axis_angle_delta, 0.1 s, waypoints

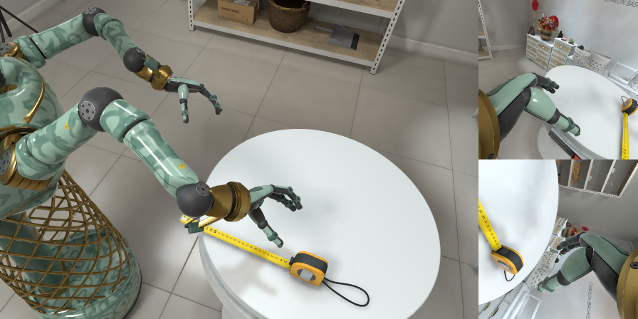R 479 -486 278, 51 -62 -60, 78 63 1, 71, tips 13 -3 105, 18 81 106, 3 81 106. L 456 -132 261, 8 -86 -51, -98 -16 11, 80, tips 12 7 104, 18 -85 105, 3 -86 106. Camera 219 -744 847, 33 57 -75, 90 -44 6

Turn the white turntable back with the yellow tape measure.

right position: -0.2 0.3 0.7; rotation: 0.51 0.38 0.77 0.3; gripper: 7.2; thumb: 0.0 0.0 0.0; index: 0.0 0.0 0.0; middle: 0.0 0.0 0.0
left position: 0.1 0.0 0.0; rotation: -0.29 -0.94 0.18 0.2; gripper: 8.1; thumb: 0.0 0.0 0.0; index: 0.0 0.0 0.0; middle: 0.0 0.0 0.0
